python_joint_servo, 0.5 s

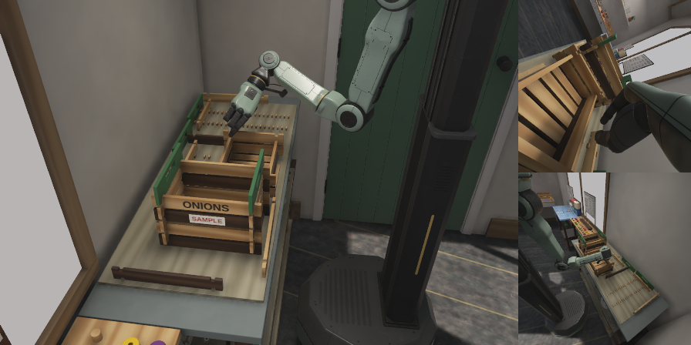R joints 27 5 107 55 -98 -106, 548 -37 170, 51 11 -85, 6 98 17, 5, tips 19 39 148, 21 74 150, 8 53 89, -13 49 79. Torso joints 787. Base. Camera 294 1272 948, 10 -81 -58, -99 -12 -1
arm.servo_j([0.478, 0.095, 1.868, 0.960, -1.717, -1.844])
arm.gripper.move(0.005)
arm.move_thumb(0.019, 0.039, 0.148)
arm.move_index(0.021, 0.074, 0.150)
arm.move_middle(0.008, 0.053, 0.089)
arm.move_ring(-0.013, 0.049, 0.079)
torso.move(0.787)
base.move(0.000, 0.000, 0.000)

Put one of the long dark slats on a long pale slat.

arm.servo_j([0.713, 0.198, 1.559, 1.109, -1.634, -2.334])
arm.move_index(0.021, 0.073, 0.150)
arm.move_middle(0.008, 0.053, 0.090)
arm.move_ring(-0.013, 0.048, 0.079)
